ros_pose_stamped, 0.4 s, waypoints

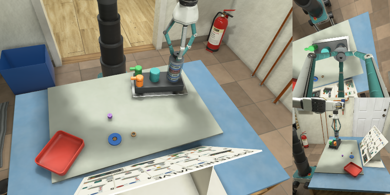R 476 184 985, 0 0 -100, 75 66 0, 28, tips 0 -20 199, 16 11 198, -19 11 199. Base. Camera 1054 -147 1484, -61 23 -76, 30 95 5
pose: {position: {x: 0.4759, y: 0.1844, z: 0.9850}, orientation: {x: -0.414, y: -0.910, z: -0.002, w: 0.001}}
gripper: {position: 0.0279}
thumb: {thumb_x: 0.0000, thumb_y: -0.0202, thumb_z: 0.1988}
index: {index_x: 0.0158, index_y: 0.0109, index_z: 0.1983}
middle: {middle_x: -0.0188, middle_y: 0.0105, middle_z: 0.1987}
base: {forward: 0.0000, left: 0.0000, turn_left: 0.000}

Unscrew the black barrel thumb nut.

pose: {position: {x: 0.4758, y: 0.1851, z: 0.9849}, orientation: {x: -0.415, y: -0.910, z: -0.002, w: 0.002}}
gripper: {position: 0.0284}
thumb: {thumb_x: 0.0000, thumb_y: -0.0215, thumb_z: 0.1989}
index: {index_x: 0.0168, index_y: 0.0117, index_z: 0.1985}
middle: {middle_x: -0.0200, middle_y: 0.0113, middle_z: 0.1988}
base: {forward: 0.0000, left: 0.0007, turn_left: 0.000}
